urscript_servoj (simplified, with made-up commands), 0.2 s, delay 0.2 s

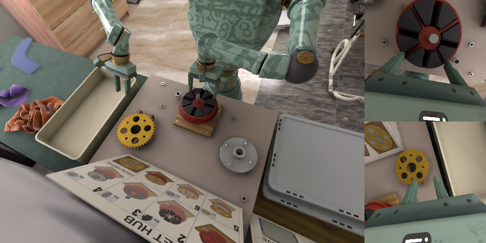R joints 102 55 -102 108 -135 82 39, 540 -279 187, 43 -3 -90, -8 -100 0, 40. L joints 85 16 -93 114 -147 110 64, 376 7 124, 18 -1 -98, 1 -100 1, 102. Torso joints 385. Base. Camera 842 194 755, -41 -28 -87, -43 90 -9
right: servoj([1.7763, 0.9592, -1.7811, 1.8861, -2.3529, 1.4387, 0.6805])
right: rq_move(162)
left: servoj([1.4867, 0.2722, -1.6151, 1.9940, -2.5606, 1.9205, 1.1142])
left: rq_move(19)
set_torso([0.385])
set_base([0.000, 0.000, 0.0000])

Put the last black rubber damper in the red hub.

right: servoj([1.7761, 0.9605, -1.7811, 1.8867, -2.3530, 1.4381, 0.6806])
left: servoj([1.4923, 0.2795, -1.5481, 1.9087, -2.4040, 1.9434, 1.0080])
left: rq_move(18)
set_base([0.000, 0.000, 0.0003])
